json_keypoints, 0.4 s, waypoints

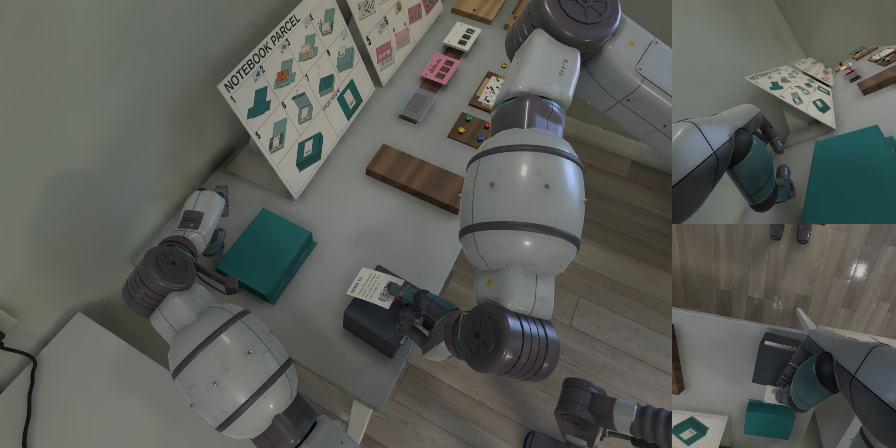R 617 45 137, 85 -40 -34, -28 21 -94, 0, tips 21 47 153, 25 64 155, 9 54 86. L 991 29 77, 17 -41 -90, -34 83 -44, 9, tips 24 -37 133, 26 -79 135, 9 -54 92. Base. Camera 575 375 836, 24 -49 -84, -89 -45 1
{"right": {"points": [515.1, 92.6, 177.7, 620.1, 42.7, 146.2, 614.5, 46.9, 127.5], "thumb": [21.2, 47.4, 153.1], "index": [25.0, 64.2, 154.9], "middle": [8.7, 54.1, 86.5]}, "left": {"points": [970.2, 78.1, 185.0, 985.7, 41.0, 71.0, 995.6, 17.0, 83.9], "thumb": [24.2, -37.5, 133.0], "index": [26.2, -79.2, 135.3], "middle": [8.6, -54.4, 92.4]}, "base": [0.0, 0.0, 0.000]}

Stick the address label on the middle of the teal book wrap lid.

{"right": {"points": [686.8, 77.7, 187.7, 786.4, 31.6, 138.1, 778.1, 36.6, 120.7], "thumb": [21.5, 51.0, 152.2], "index": [25.4, 60.2, 153.6], "middle": [8.7, 54.1, 86.4]}, "left": {"points": [970.2, 78.8, 185.1, 985.7, 41.6, 71.2, 995.5, 17.7, 84.0], "thumb": [24.1, -37.7, 132.9], "index": [26.1, -79.3, 135.3], "middle": [8.6, -53.8, 92.0]}, "base": [-0.1, 0.1, 0.000]}
